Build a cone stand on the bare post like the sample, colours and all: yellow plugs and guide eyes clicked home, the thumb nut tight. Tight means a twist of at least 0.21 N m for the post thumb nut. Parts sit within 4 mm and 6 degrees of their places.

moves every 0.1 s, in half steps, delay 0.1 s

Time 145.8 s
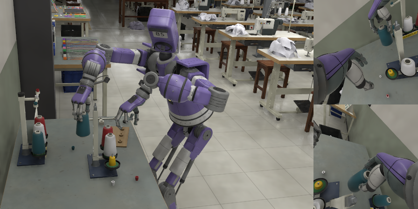C521 R429664634500600500461500408043t515516624i524574625m507574625r490542556e439617732 L479666619500600500587500549063t515493624i523415625m506414625r490460566e574631621

R593528481498492501500e508528480 L510500475
R584560498500492500500e497546491 L504502492
R577574509500490500500e493544498
R567578515500492500500e492538503
R549562513499494498500e496528499
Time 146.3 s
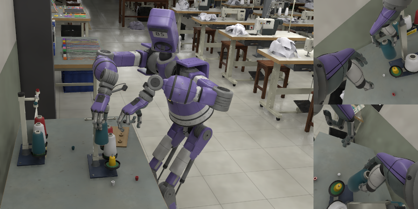C521 R452679634499600500469499405043t515516624i524574625m507574625r490542556e439625730 L480666616500600500589501546063t515493624i523415625m506414625r490460566e576631621

R531544510e497520499
R510520505500498500500e499510498
Re500502500
R500500500
hold
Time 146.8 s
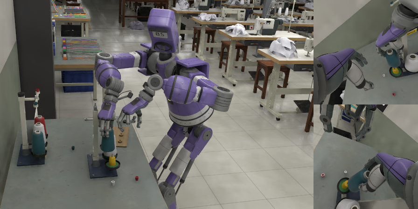C521 R454683634499600500470499405043t515516624i524574625m507574625r490542556e439628730 L480666616499600500589501546063t515493624i523415625m506414625r490460566e576631621

hold
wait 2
R511502496e503512497
R523504492501500497500e507524491
R526506491e509522489
R521506493
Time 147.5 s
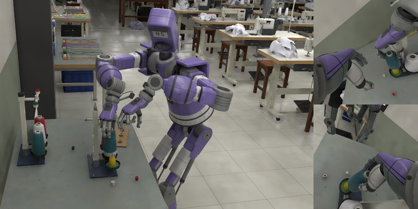C521 R458684633501600500470500405043t515516624i524574625m507574625r490542556e440631728 L480666616500600500589501546063t515493624i523415625m506414625r490460566e576631621

R514506497
R510508499
R504518499e502522499
R502528499e502538499
R500542500499500498500
